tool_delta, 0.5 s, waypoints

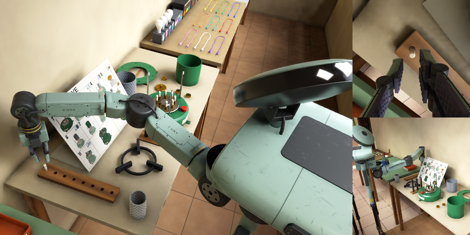R -415 855 673, 0 100 0, 89 0 45, 21. Base. Camera 959, 7 67 74, 99 -10 0

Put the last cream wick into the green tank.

R501501547500500500500 B500500500
